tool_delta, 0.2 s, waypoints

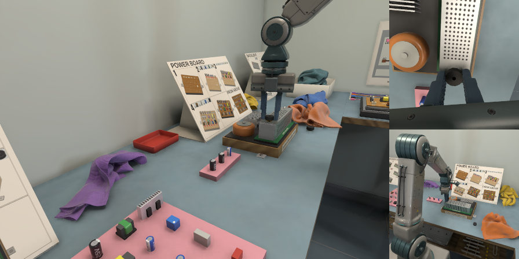R 213 193 621, -1 100 0, 90 0 -43, 24. Base. Camera 1105, -1 35 94, 100 4 0

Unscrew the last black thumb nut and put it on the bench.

R501501499500500441492
